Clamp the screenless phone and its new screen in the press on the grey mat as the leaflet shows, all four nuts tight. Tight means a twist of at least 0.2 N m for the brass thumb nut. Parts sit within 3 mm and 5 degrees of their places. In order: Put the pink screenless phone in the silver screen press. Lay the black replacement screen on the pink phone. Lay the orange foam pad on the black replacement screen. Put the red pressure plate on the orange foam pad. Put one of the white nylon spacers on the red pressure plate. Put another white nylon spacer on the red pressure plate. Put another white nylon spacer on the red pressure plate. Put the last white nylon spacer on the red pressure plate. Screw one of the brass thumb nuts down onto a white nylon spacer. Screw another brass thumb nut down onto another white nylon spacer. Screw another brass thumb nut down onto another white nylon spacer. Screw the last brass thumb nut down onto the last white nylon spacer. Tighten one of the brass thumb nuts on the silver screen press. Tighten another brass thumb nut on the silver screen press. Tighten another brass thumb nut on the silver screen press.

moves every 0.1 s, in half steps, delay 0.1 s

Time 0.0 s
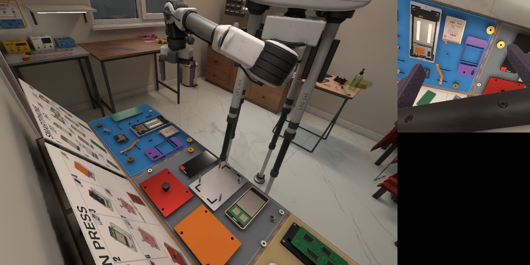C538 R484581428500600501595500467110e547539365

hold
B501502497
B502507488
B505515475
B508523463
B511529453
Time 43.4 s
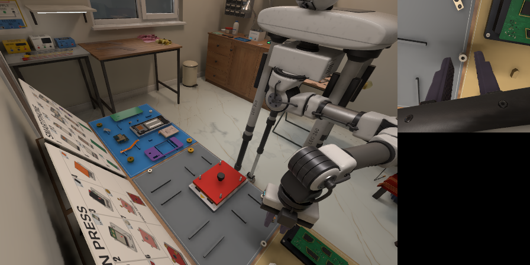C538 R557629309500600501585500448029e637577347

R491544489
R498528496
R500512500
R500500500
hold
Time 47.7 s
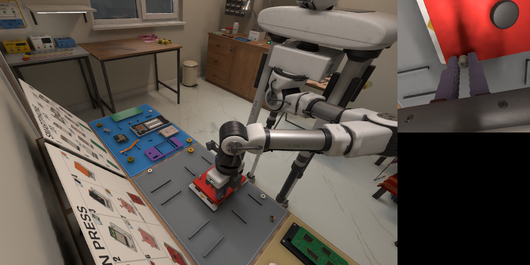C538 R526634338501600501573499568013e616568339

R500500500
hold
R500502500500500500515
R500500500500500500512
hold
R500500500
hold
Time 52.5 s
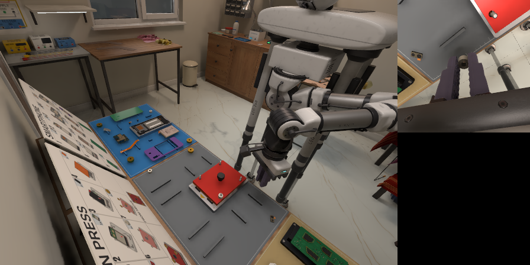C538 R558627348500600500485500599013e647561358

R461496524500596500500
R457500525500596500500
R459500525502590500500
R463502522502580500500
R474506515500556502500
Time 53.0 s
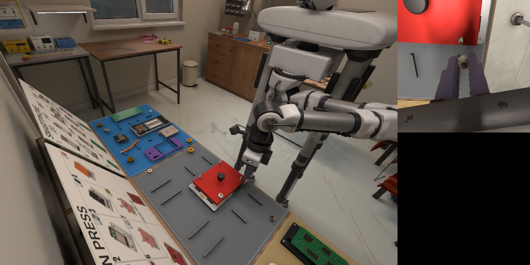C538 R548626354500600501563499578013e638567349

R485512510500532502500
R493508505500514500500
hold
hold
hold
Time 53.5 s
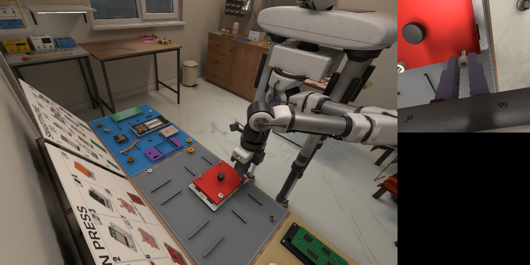C538 R545628356500600500574500568013e636569347

R500510500
R500518500500498500500
R500520500
R500518500
R500520500
R500522500
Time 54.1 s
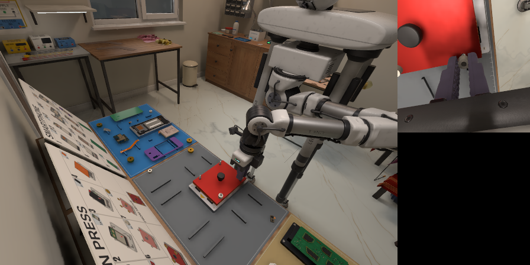C538 R545632355500600500573500568013e636570347

R500514500
hold
hold
R500500500500500500515
R500500500500500500512
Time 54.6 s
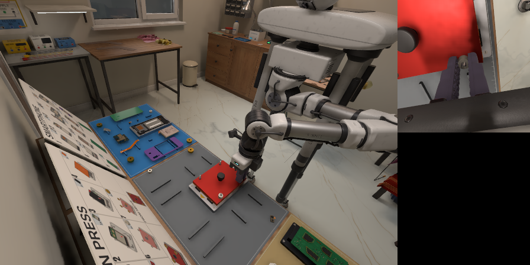C538 R545635356500600500573500568013e636572347

hold
hold
R500496500
R498476500
R488458501500500500504
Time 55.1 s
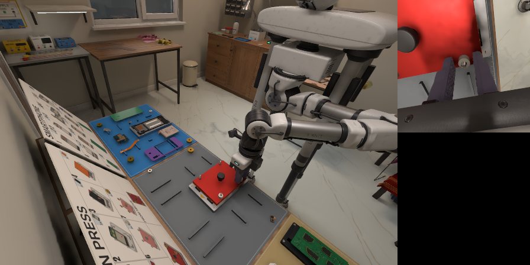C538 R545634356500600500573500568025e636572347

R451462506500498500500
R414478512500496500500
R391490516500494500500
R388496515500492500500
R386500515500492500500
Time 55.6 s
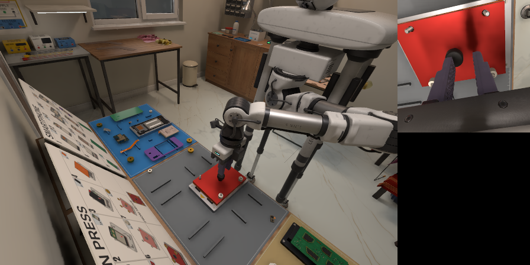C538 R527627358500600501571500571025e619566341

R386500515500494500500
R386500515498494502500
R386500515498494502500
R386500515500492502500
R386500515500492502500
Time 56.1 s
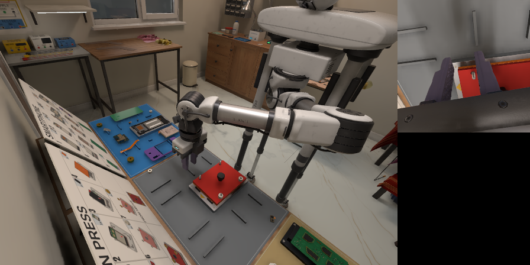C538 R498627362501600500566499575029e587564336

R388500513500494502500
R388504513500494502500
R394518514500494502500
R406534511498494502500
R441544505
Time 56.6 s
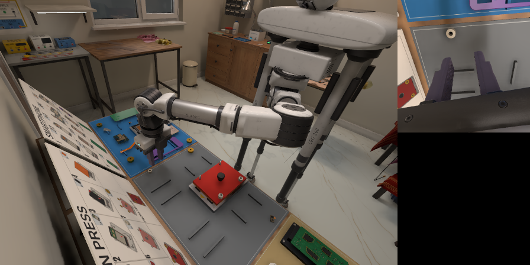C538 R469629366501600501561499579029e558567342

R476546501
R496530498
hold
hold
hold
R502516500500500500495
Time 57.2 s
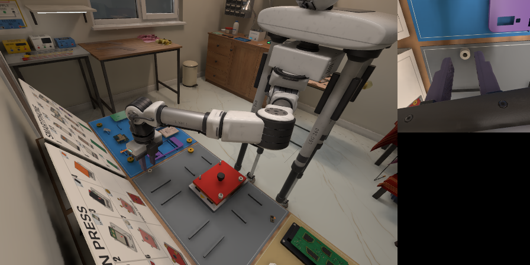C538 R464636367500600500561500580029e551571344

R504528500
R504534500
R504528498500500500505
R502518500
R500508500
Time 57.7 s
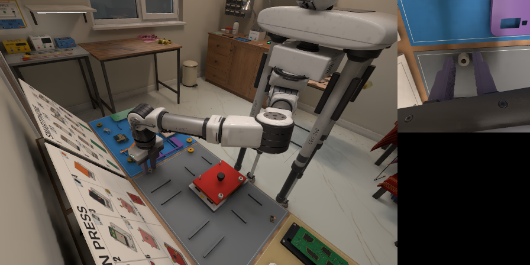C538 R464642367500600500561500580024e551574344

hold
R500502500
R500502500500500500485
R500500500
hold
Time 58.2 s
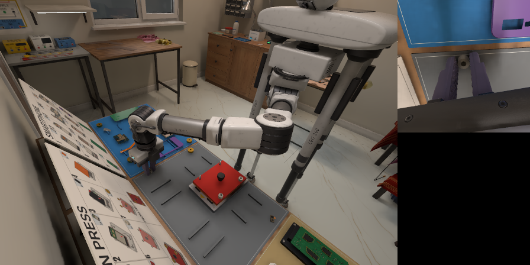C538 R464644367500600500561500580014e551575344

hold
R500490500
R500472500
R508448499
R521428494
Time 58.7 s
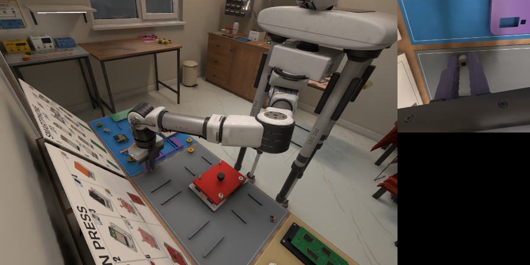C538 R464640367500600500561500580014e551573344

R546428489502502500500
R571448482502508500500
R587472478500512498500
R595490477500512498500e592496474
R597498477500510498500e595504477
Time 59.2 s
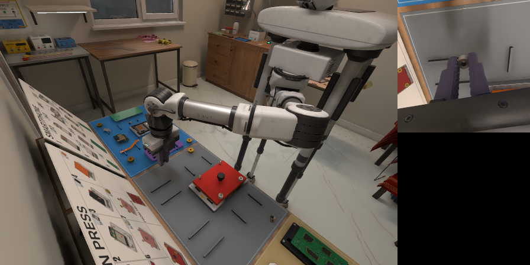C538 R483626362499600500566500575014e571565339

R597502475502510498500e597504483
R595502477502510498500
R593502477500510498500
R579504481500508500500
R554510488500506500500
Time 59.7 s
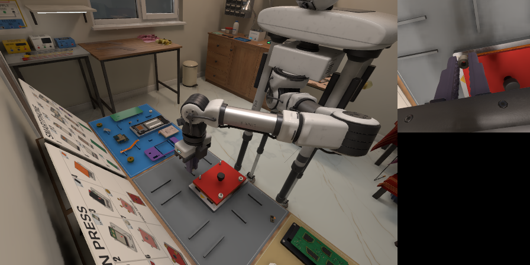C538 R505626356500600500572500570014e591566336

R527512493
R510508497
R502502498500500498500
hold
hold
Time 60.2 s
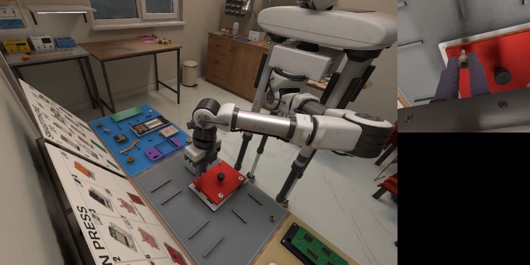C538 R510628355500600500573500568014e599567336

R498508502
R498516502
R498520502
R500518500
R500518500
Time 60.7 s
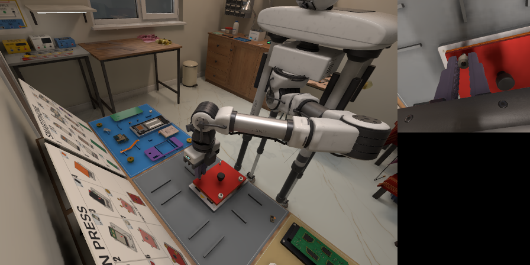C538 R510631355500600500573500568014e598568336

R500522500
R500516500
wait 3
R500498500500500500515
R500500500500500500511
R500500500
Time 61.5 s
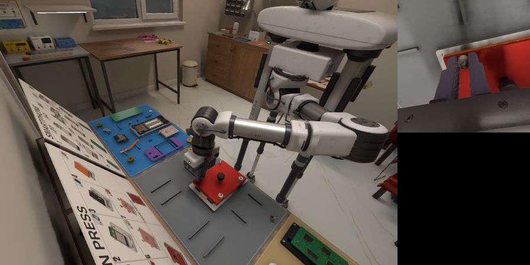C538 R510634355500600500573500568014e598569335

hold
hold
hold
R498488500
R498468502
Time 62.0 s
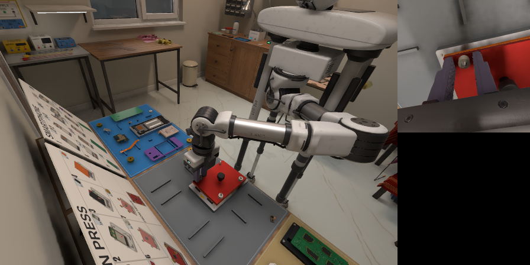C538 R510634355500600500573500568025e598569335

R488460521500506500504
R470468553500514500500
R453484579500520500500
R445494590500524500500
R445498594500524500500
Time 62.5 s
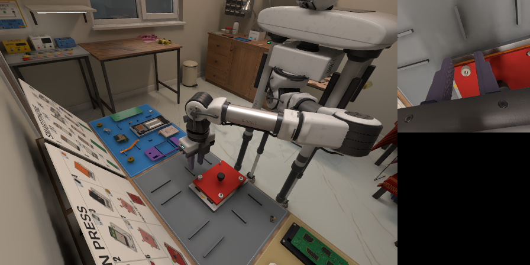C538 R503627367500600500580500560029e585565336

R445500594500524500500
R445500594500524500500
R445500594502526502500
R445500592502524502500
R445500592500524500500
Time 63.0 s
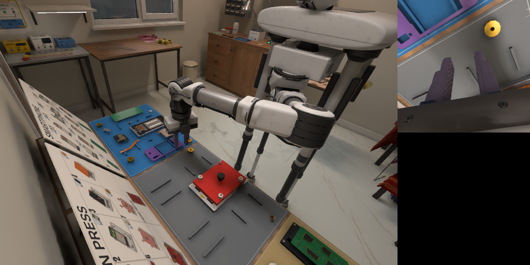C538 R489627392500600500591500540029e561565342

R445500594500524500500
R445500594500526500500
R445500594500524502500
R445500594500524502500
R445500594502524500500
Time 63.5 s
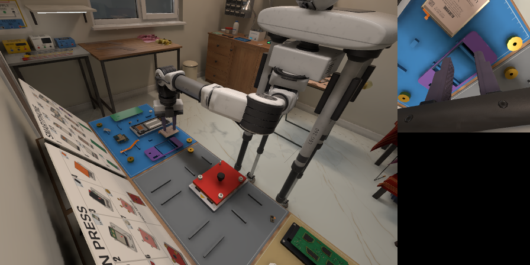C538 R476627414500600500598500522029e541565352

R445500594502524500500
R445500594500524502500
R445498594500524502500
R447498593500524502500
R445500592500526502500
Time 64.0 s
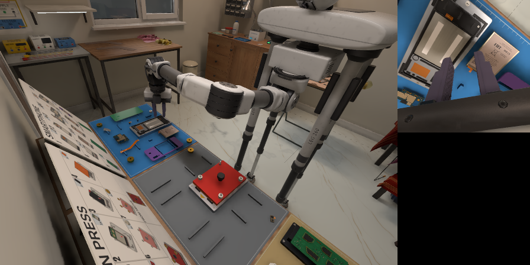C538 R461627439501600500600499500029e521567371

R445500592500526502500
R445500594502524500500
R448510589502522500500
R452526581500522502500
R465540558500516502500
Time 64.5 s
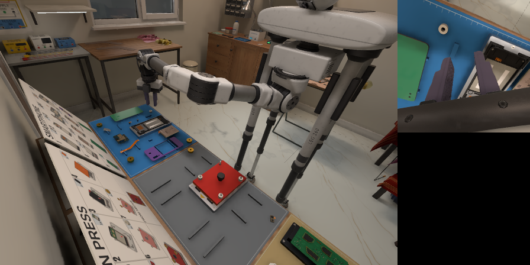C538 R447628463501600501597499478029e507570395

R482546530
R493536505
R498518500
hold
hold
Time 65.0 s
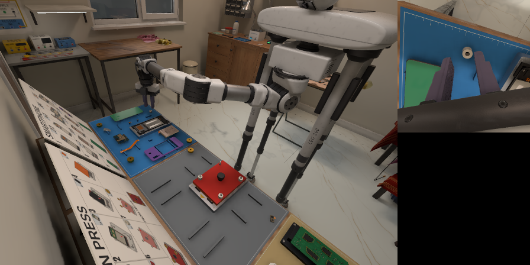C538 R443637471501600500596500471029e503575404

hold
R504514496500502502495
R509526495
R506534497
R502530498500500500505
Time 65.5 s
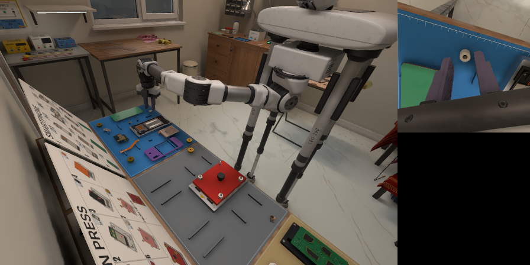C538 R444640471499600500595501470024e504576403

R502520498
R500508498500500500485
R500502500
hold
hold
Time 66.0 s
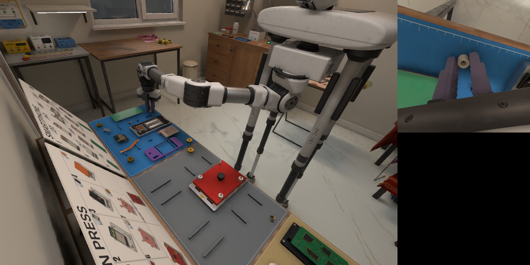C538 R444644470500600500595501470014e504579402

R500496500
R500476500
R502450496
R516428482
R535422462500498498500
